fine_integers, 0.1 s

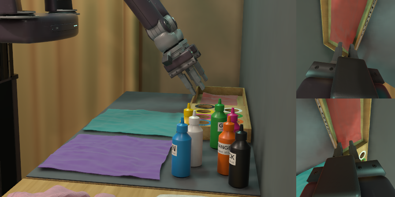R 596 -53 71, 57 1 -82, 82 0 57, 22. L 597 105 73, 57 0 -82, -82 0 -57, 22. Base. Camera 685 -1446 337, -17 96 -21, 98 18 1
59598,-5265,7117,18812,18813,5935,2239,59715,10474,7272,-18783,18767,-5843,2230,0,0,0

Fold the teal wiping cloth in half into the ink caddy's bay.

57501,-5644,9571,19191,19201,5379,3039,57717,10108,9723,-19190,19159,-5338,3130,-4,-5,2
